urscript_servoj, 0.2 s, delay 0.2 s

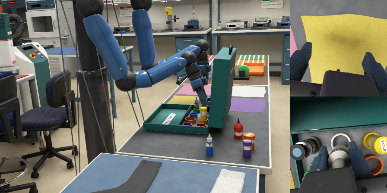R joints -47 14 94 -11 -92 30, 452 125 99, 33 8 -94, 26 -97 1, 39. L joints 39 -2 117 0 -115 -39, 336 424 102, 0 0 -100, 0 -100 0, 94. Torso joints 742. Base. Camera 975 -1358 586, -48 83 -28, 87 48 -6
servoj([-0.8244, 0.2509, 1.6424, -0.1873, -1.6010, 0.5295]) # right
rq_move(149) # right
servoj([0.6854, -0.0322, 2.0469, 0.0002, -2.0095, -0.6844]) # left
rq_move(0) # left
set_torso([0.742])
set_base([0.000, 0.000, 0.0000])

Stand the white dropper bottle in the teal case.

servoj([-0.7972, 0.2790, 1.5523, -0.1802, -1.5307, 0.5158]) # right
rq_move(159) # right
